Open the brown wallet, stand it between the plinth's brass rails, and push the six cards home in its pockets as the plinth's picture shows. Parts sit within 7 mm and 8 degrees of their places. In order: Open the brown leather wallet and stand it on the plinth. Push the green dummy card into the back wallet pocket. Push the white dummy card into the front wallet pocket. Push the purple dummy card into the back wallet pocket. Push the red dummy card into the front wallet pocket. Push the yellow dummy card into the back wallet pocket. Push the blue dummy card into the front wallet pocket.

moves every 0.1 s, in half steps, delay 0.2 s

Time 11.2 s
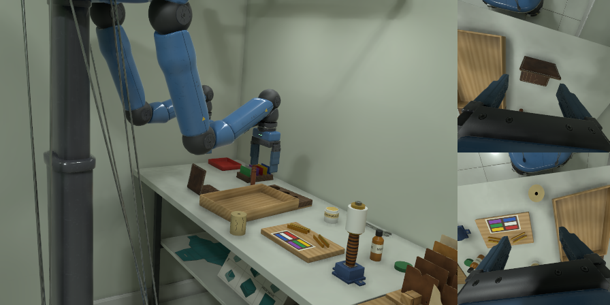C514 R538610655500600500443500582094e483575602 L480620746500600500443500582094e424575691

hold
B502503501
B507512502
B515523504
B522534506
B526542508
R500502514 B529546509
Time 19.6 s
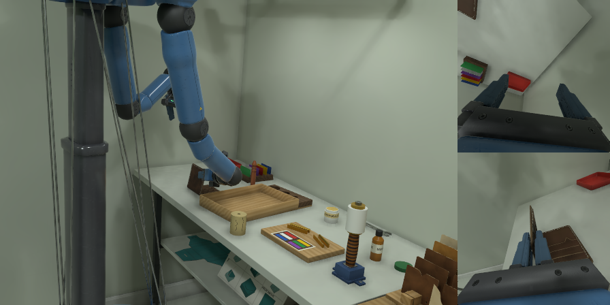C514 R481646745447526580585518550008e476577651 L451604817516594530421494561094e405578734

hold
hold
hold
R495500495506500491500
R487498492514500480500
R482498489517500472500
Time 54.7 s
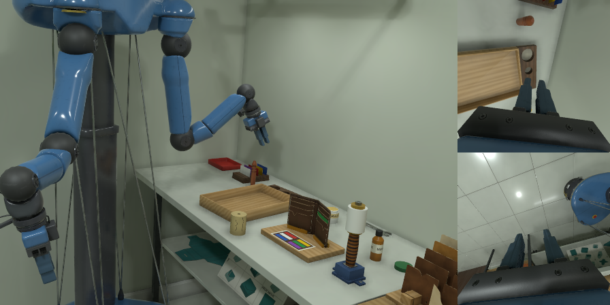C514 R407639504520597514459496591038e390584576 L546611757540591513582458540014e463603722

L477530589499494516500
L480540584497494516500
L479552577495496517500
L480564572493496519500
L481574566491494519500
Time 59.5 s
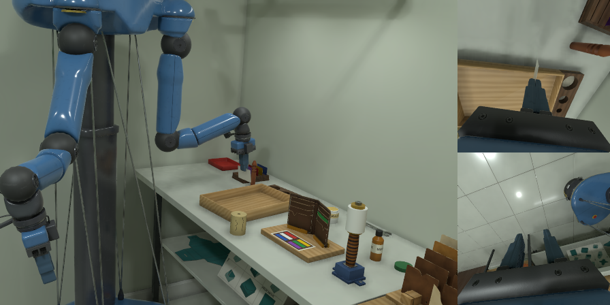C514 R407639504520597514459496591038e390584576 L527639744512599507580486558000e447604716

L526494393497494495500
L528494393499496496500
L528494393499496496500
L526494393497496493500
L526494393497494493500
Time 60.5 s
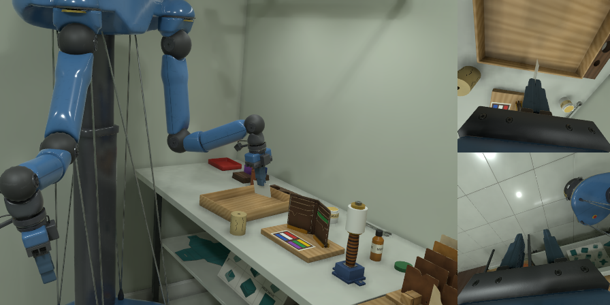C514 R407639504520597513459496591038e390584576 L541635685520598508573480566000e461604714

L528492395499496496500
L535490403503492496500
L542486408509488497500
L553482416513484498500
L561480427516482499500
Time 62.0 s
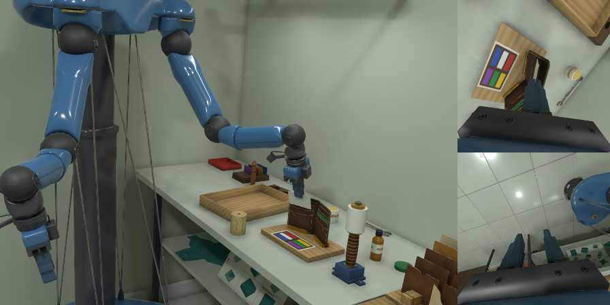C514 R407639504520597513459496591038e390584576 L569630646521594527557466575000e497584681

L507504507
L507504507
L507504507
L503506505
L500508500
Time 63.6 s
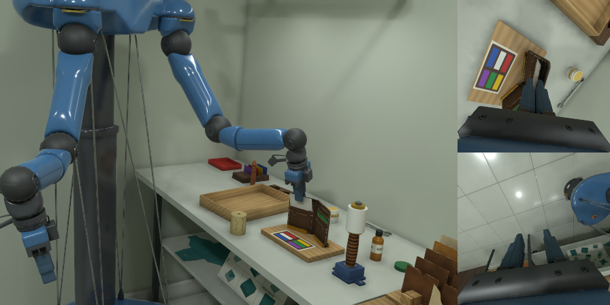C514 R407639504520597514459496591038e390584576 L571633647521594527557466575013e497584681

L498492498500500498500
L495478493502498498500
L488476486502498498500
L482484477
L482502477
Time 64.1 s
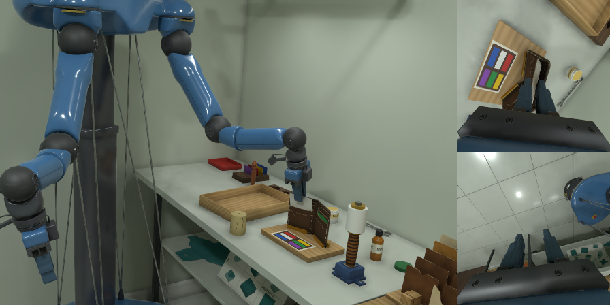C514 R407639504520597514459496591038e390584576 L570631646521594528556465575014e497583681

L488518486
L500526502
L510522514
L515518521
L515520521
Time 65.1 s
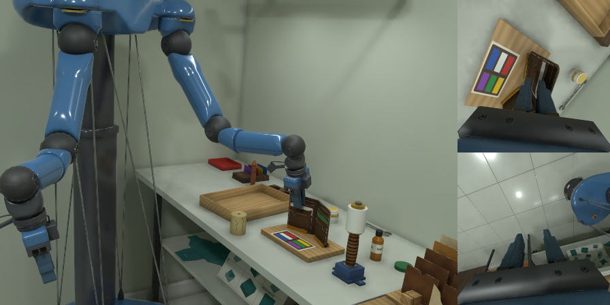C514 R407639504520597514459496591038e390584576 L571639646521593529556464575014e497584681

hold
hold
hold
L483488481
L469472468
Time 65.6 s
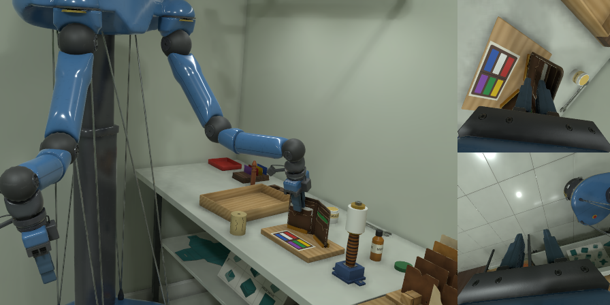C514 R407639504520597514459496591038e390584576 L571641647521593529556464575014e497584681

L474452500495502495500
L483436540491506490500
L487428565490506488500
L489428573490506488500
L492436580492506488500
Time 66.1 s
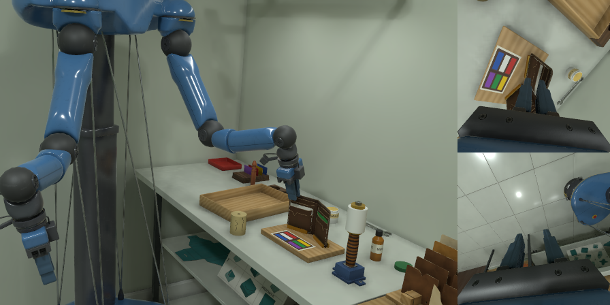C514 R407640504520597514459496591038e390584576 L565629648527593524556465575014e491589684

L492444582494506489500
L489454585497506491500
L488464591499506492500
L487474597501504492500
L487482601503504492500
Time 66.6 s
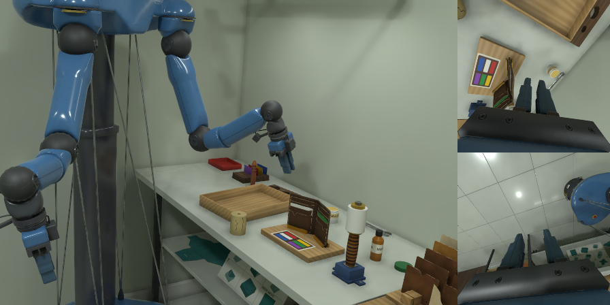C514 R407639504520597514459496591038e390584576 L562614670538591515557464574014e482597699

L486492603503506492500
L486498605505506495500
L484498607507504495500
L484498607507504497500
L484500605506504499500
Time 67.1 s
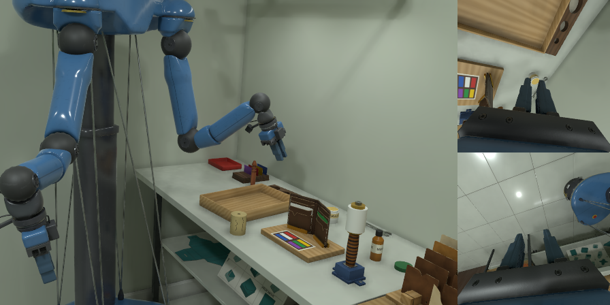C514 R407639504520597514459496591038e390584576 L557610702545588516558458570014e468603713

L484500605506504499500
L484500605506506501500
L484500607506506503500
L484500607505504505500
L482500604505504507500
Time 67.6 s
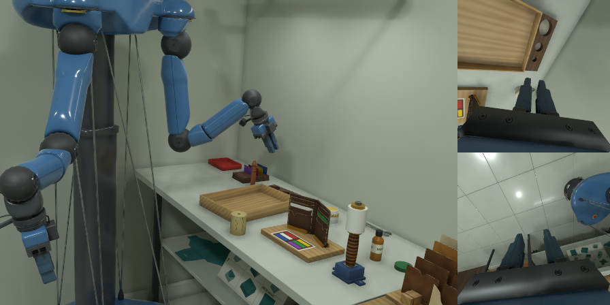C514 R407639504520597514459496591038e390584576 L553610728545587517562455565014e461604718

L482500604505504509500
L482500606506504511500
L482500606506504513500
L480502604506504515500
L480508602504504515500
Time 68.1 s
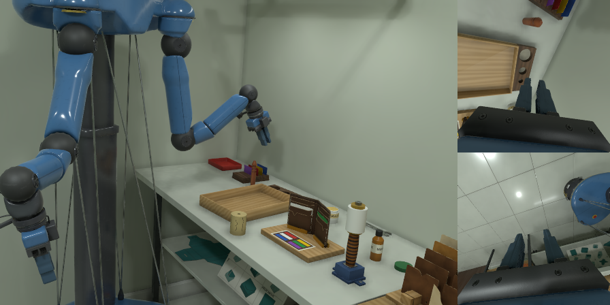C514 R407639504520597514459496591038e390584576 L547611760538591519569459559014e465603723

L481516598504504515500
L482526590501504516500
L483538584497504518500
L485552577493506517500
L484564570493506519500
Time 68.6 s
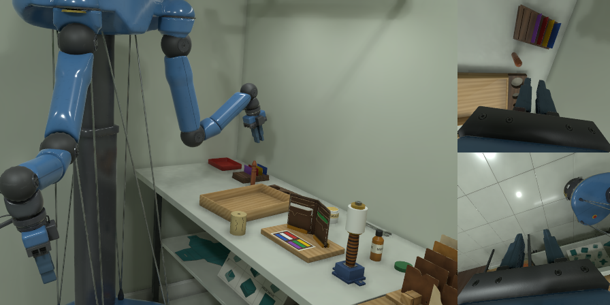C514 R407639504520597514459496591038e390584576 L542615784526595518576468556014e471601731

L485576562491504519500
L486582558489504518500
L486584556487506518500
L487582555487506518500
L489564543491504515500
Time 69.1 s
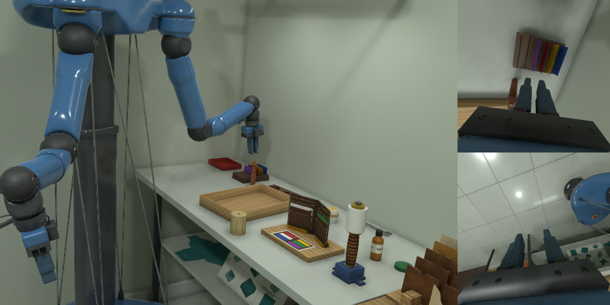C514 R407639504520597514459496591038e390584576 L538635803510599507583488554014e477597742

L493542527494502509500
L498520512
hold
hold
hold
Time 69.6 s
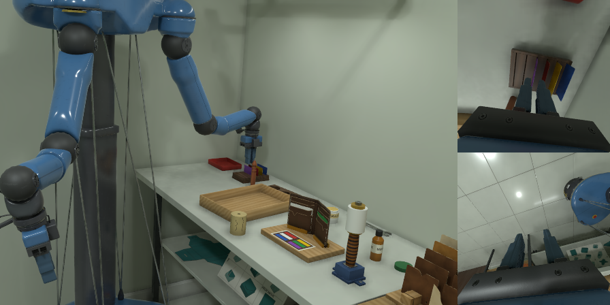C514 R407639504520597513459496591038e390584576 L536648811500600500585500552014e482592751

L500514500
L500528502500500502500
L500532500
L502526500
L500516500
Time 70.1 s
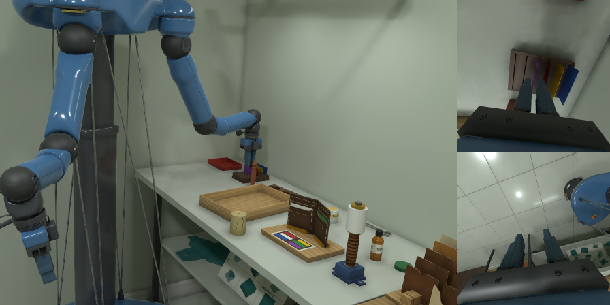C514 R407639504520597514459496591038e390584576 L535652811500600500585500552014e482592751

hold
hold
L500500500500500500486
L500500500
hold
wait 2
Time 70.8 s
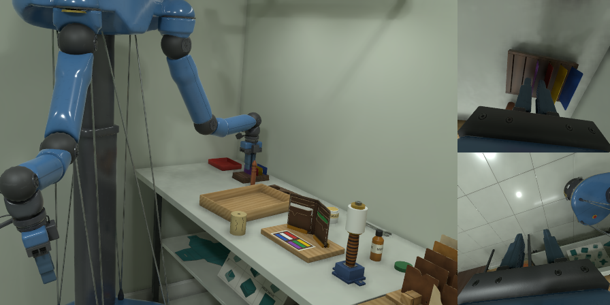C514 R407639504520597514459496591038e390584576 L536655811500600500585501552014e483592751

hold
hold
hold
L500480500
L500456500
L503434494
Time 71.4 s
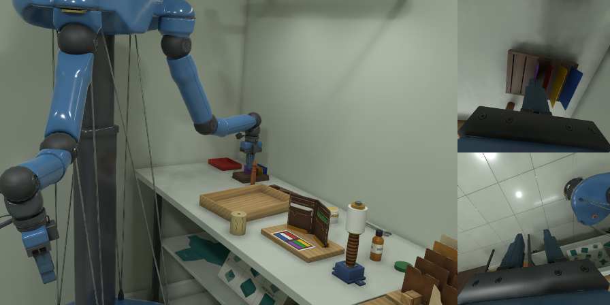C514 R407639504520597514459496591038e390584576 L536655811499600500585501552000e483592751

L511422484500502500500
L529440460
L546470435500502498500
L557488418500504498500
L560492413500506498500
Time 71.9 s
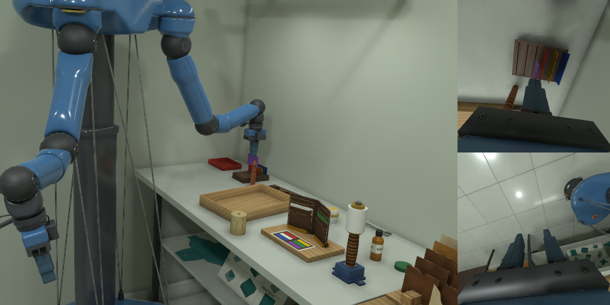C514 R407639504520597513459496591038e390584576 L542638802500600500586499551000e484593748

L556494410
L548496409500504500500
L540496409500506498500
L532496408500506498500
L522498406502506498500
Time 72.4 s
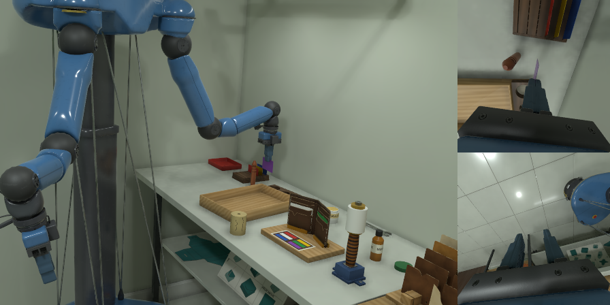C514 R407639504520597514459496591038e390584576 L555637780501600501588498547000e487594740

L517500403504506499500
L509500402504506499500
L501500401504506499500
L491502399504506499500
L487502398504506499500
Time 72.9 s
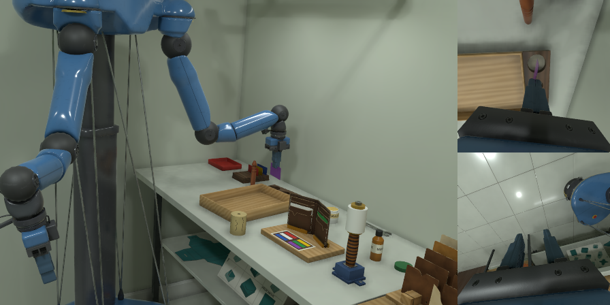C514 R407639504520597514459496591038e390584576 L560636753503600505591495542000e485597729

L483504398504508499500
L483504398504508499500
L483502396506508499500
L483502396506508499500
L485504396504506499500
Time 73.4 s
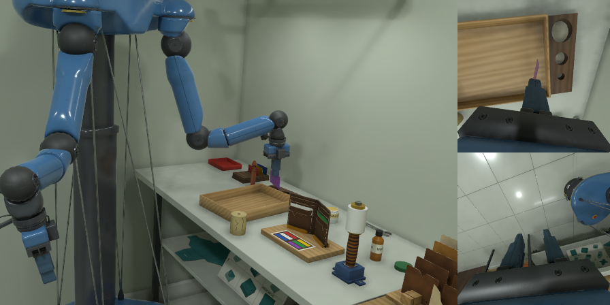C514 R407639504520597513459496591038e390584576 L556637722505599511594492534000e477601717

L483504398504506499500
L483504398504508499500
L483502398506508499500
L485502398506508499500
L485504398504506499500
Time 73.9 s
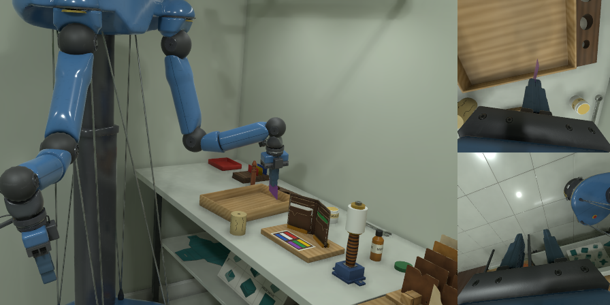C514 R407639504520597513459496591038e390584576 L552638696507598516595489528000e475601711

L485502396504506499500
L487502396504508499500
L495500400502506498500
L505496401501506496500
L518494406497506491500
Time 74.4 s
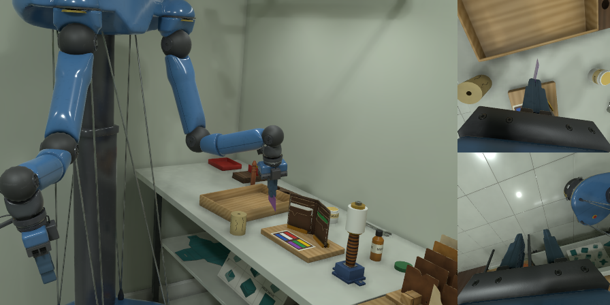C514 R407639504520597513459496591038e390584576 L549639667510597522597486521000e479599701

L532492410494504489500
L545488412490502486500
L557484414489502484500
L566482420487502482500
L574482425485500481500
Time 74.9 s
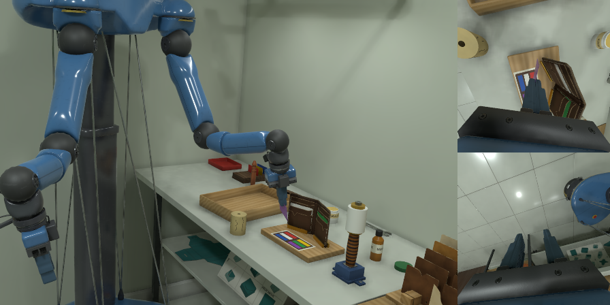C514 R407639504520597514459496591038e390584576 L559636639521596516595476518000e489589684

L575486444489500484500
L571492465492500488500
L561500490
L548504506496500497500
L525502508
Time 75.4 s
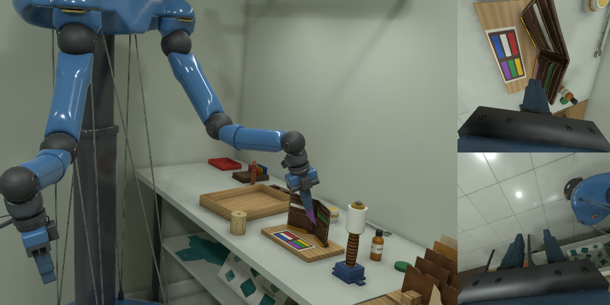C514 R407639504520597514459496591038e390584576 L578634625533594509592466521000e500578675

hold
L500500502
hold
hold
L506502501
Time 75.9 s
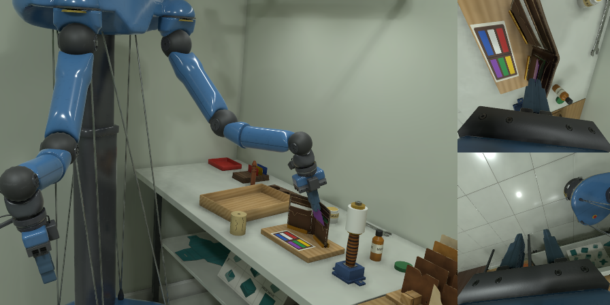C514 R407639504520597514459496591038e390584576 L581634627533594508592466521000e502577675

L510504502
L510504504
L508504503
L504504501
L502506500
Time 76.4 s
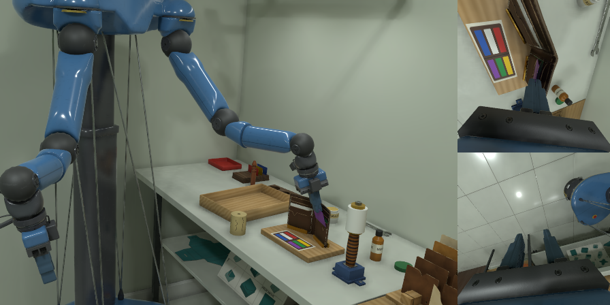C514 R407639504520597514459496591038e390584576 L583636627533594508592466521000e503576675

L500510500
L500510500
hold
hold
hold
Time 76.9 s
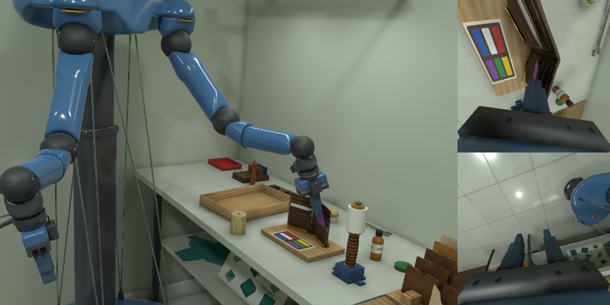C514 R407639504520597514459496591038e390584576 L583637627533594508592466521000e503575674

L500502502500500500514
hold
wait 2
L500502500
hold
hold
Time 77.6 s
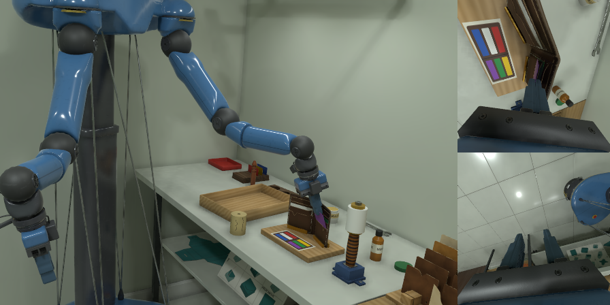C514 R407639504520597514459496591038e390584576 L583637627533594508592466521000e503575674

hold
L500498500
L494486501500500498500
L486474500501502496500
L476480496
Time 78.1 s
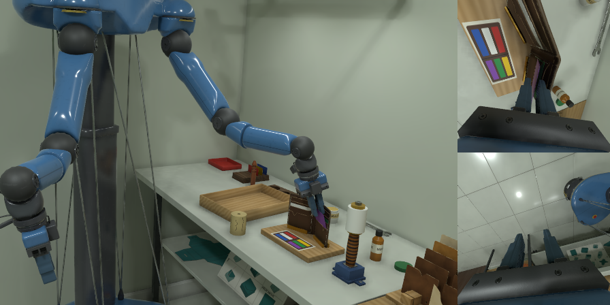C514 R407639504520597514459496591038e390584576 L583637627534594508591465521014e503576675

L468494495
L476510496
L490524498
L508524501
L520518503
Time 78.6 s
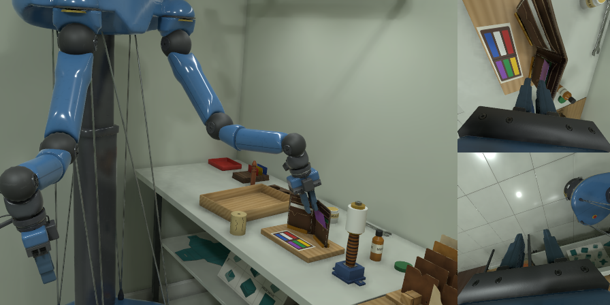C514 R407639504520597514459496591038e390584576 L577636626535593508591464520014e498580676

L523518506
L521520506
L516520503
L506522501
L502518502
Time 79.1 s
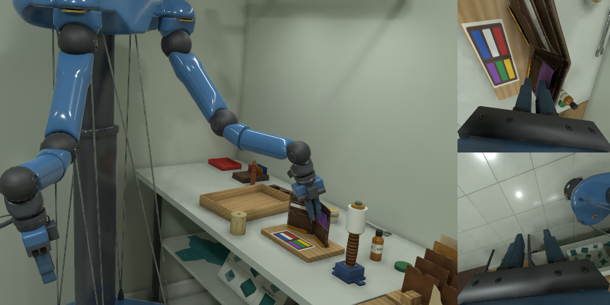C514 R407639504520597514459496591038e390584576 L582642627535593508591464520014e502577675

L502512500
L500506500
hold
hold
hold
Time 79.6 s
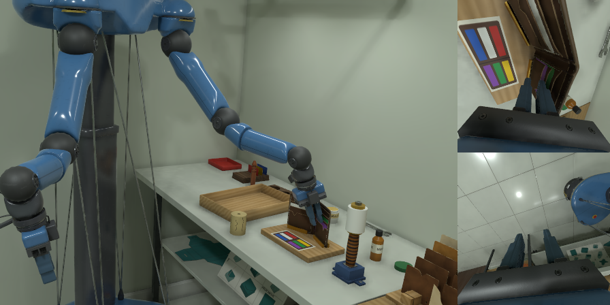C514 R407639504520597514459496591038e390584576 L583646627535593508591464520014e503575674

L474488498
L453474500498500500500
L459454523495498495500
L475438551493496493500
L484432568491496490500
L489432577490496490500
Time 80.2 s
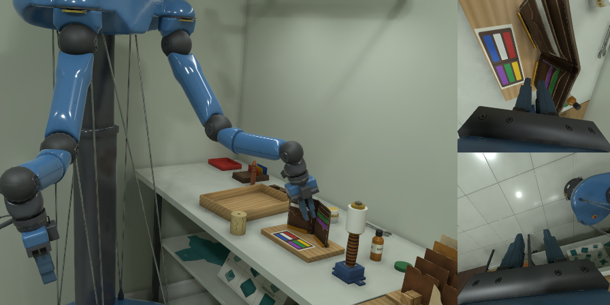C514 R407639504520597514459496591038e390584576 L575638630537593506590463522014e493586682

L490436581491496490500
L490444583493494493500
L489452587495494493500
L488460591495496491500
L487470597497496493500
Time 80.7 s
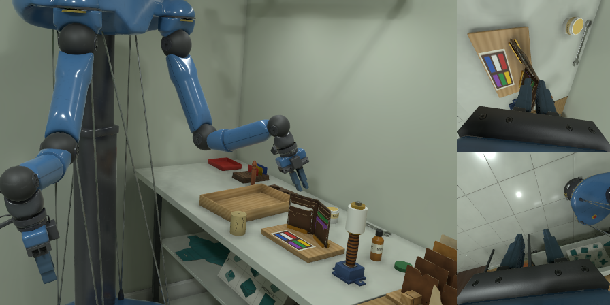C514 R407639504520597514459496591038e390584576 L571621651545589499586457529014e483596697

L487480601499494494500
L486488603501494494500
L486494605503494494500
L486498605
L484500607502496498500
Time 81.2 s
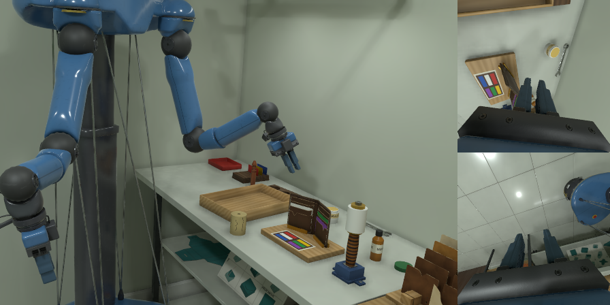C514 R407639504520597514459496591038e390584576 L568615676550587499582453533014e475601707

L484500607504494499500
L484500607504494499500
L484500605504494501500
L484500607504494503500
L482500606503494505500
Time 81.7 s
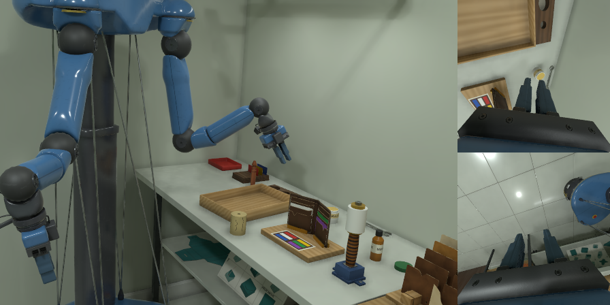C514 R407639504520597514459496591038e390584576 L563615705552585504579450535014e464603716

L482500606503494505500
L482500604505494507500
L482502604505494509500
L484502607504494511500
L482500606504494511500
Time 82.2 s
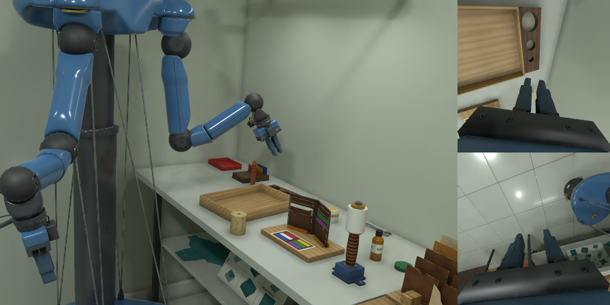C514 R407639504520597514459496591038e390584576 L558615734548587509580453538014e461604719

L480500606504494513500
L480502606504494515500
L482506604502494514500
L481514600502494514500
L482524594501496516500
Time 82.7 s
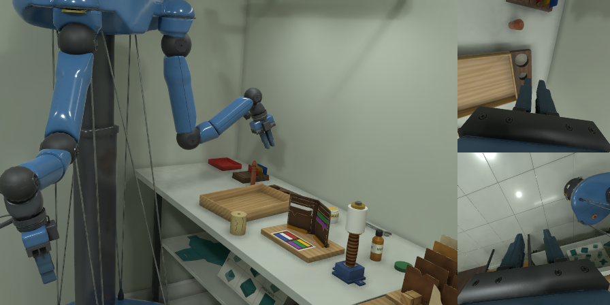C514 R407639504520597514459496591038e390584576 L552616767536592513583462541014e471602728

L482532590499496518500
L481542586495494517500
L482550580493494517500
L483562574493494517500
L484570570491496517500
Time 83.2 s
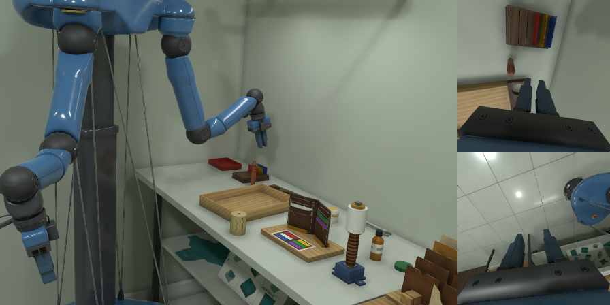C514 R407639504520597514459496591038e390584576 L547623790522597512586475545014e477599737

L485576566489496518500
L485574562489496518500
L487560551491496515500
L492540535496496510500
L497520516499498504500
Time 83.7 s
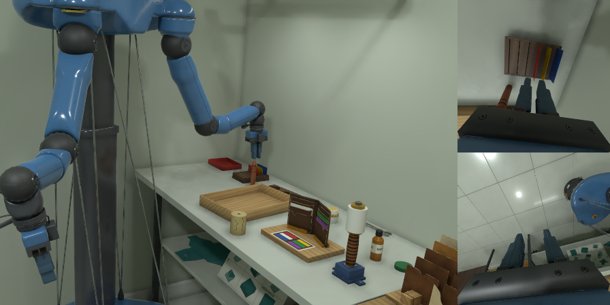C514 R407639504520597514459496591038e390584576 L542643809504600502586495550014e484592751

L499504504
hold
L500498500500500500500
L500500500
L500502500
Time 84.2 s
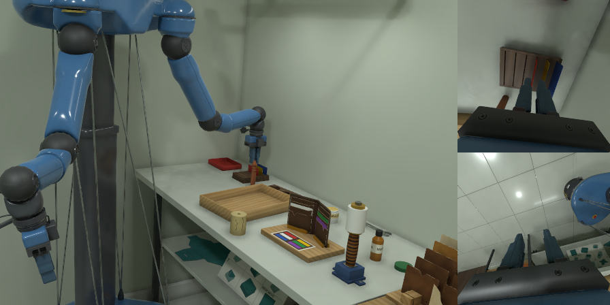C514 R407639504520597514459496591038e390584576 L541648814500600500586500552014e487589755

L500514500
L500526500
L500528500
L500526500
L500516500
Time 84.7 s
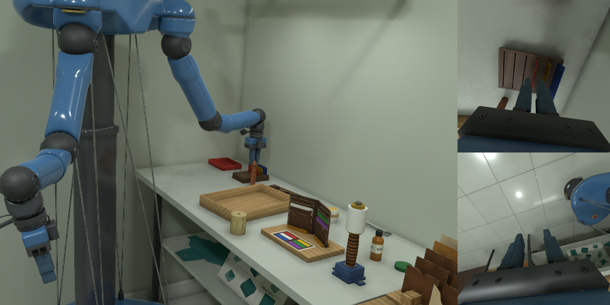C514 R407639504520597514459496591038e390584576 L541651814500600500586500552014e487589755

hold
L500500500
L500500500500500500486
hold
hold
hold
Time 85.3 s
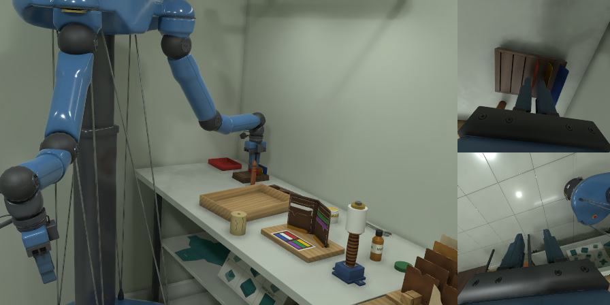C514 R407639504520597514459496591038e390584576 L541655814500600500586500552014e487589755

hold
hold
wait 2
L498480500
L500456498
L501430494502500498500
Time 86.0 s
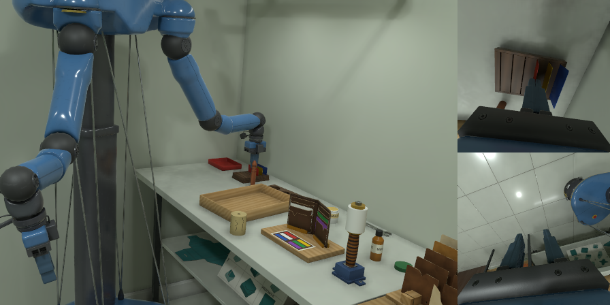C514 R407639504520597514459496591038e390584576 L541655814500600500586500552000e487589755

L502412486503498496500
L505408468506496491500
L510412451511496486500
L511418437511496482500
L512422431511494482500
